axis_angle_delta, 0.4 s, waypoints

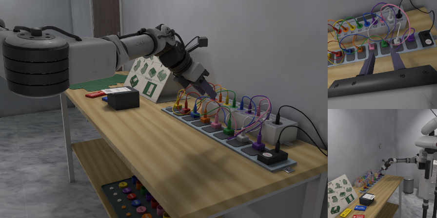R 837 15 162, 68 20 -70, 29 -96 0, 40. Base. Camera 536 -773 368, 20 93 -30, 98 -21 0

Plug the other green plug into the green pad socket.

position: -3.6 -1.0 2.3; rotation: 0.25 0.84 0.48 0.1
base: 0.0 0.0 0.0
